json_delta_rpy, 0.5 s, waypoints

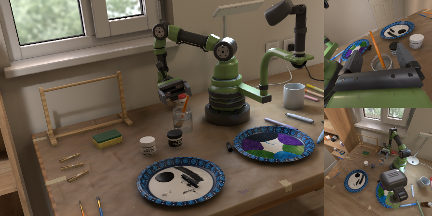R 207 -16 888, 16 99 -5, 97 -17 -17, 86. Camera 754 1185 1372, -35 -86 -37, -91 41 -9

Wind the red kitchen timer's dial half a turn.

{"arm": {"position": {"x": 23.1, "y": -36.4, "z": 8.0}, "rotation": {"roll": -11.5, "pitch": 25.0, "yaw": -28.0}, "grip": 0.95}}
